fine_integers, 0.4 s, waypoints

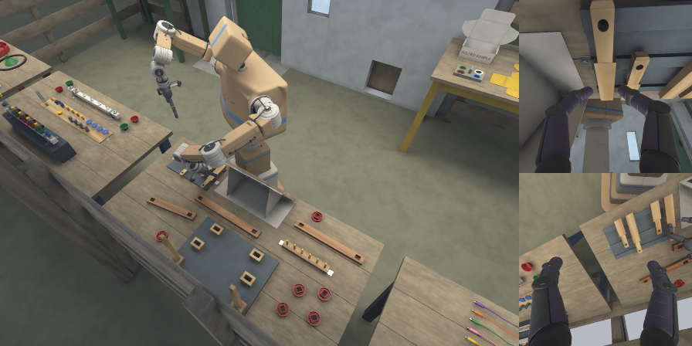R 360 -195 1190, 0 0 -100, 0 100 0, 126, tips 0 -74 146, 0 74 147. L 307 98 917, -46 -22 -86, 45 -89 -1, 38, tips 0 27 146, 0 -27 147. Base. Camera 507 1140 2200, -27 -55 -79, -88 48 -4
36021,-19502,119029,-6,-31401,11,12610,0,-7440,14612,0,7364,14674,30679,9822,91707,28501,6742,-7752,3779,0,2742,14594,0,-2697,14684,0,0,0

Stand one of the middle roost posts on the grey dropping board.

36046,-19527,119020,-5,-31397,11,12610,0,-7436,14613,0,7360,14675,30736,9806,87968,28499,6737,-7705,3799,0,2765,14600,0,-2736,14702,17,-5,-1
